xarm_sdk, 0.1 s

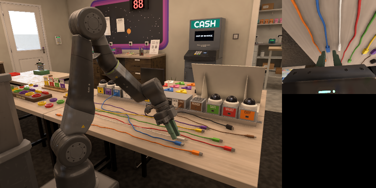R 383 -273 40, -2 -49 -87, 100 -4 0, 23. Base. Camera -304 -561 453, 80 53 -29, 55 -84 -3
arm.set_servo_cartesian([382.8, -273.3, 40.4, -179.9, 29.6, 87.8])
arm.set_gripper_position(175)
base.move(0.0, 0.0, 0.0)

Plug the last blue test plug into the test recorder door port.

arm.set_servo_cartesian([379.9, -277.2, 34.1, -179.1, 29.6, 88.7])
base.move(-0.1, 0.0, 0.0)
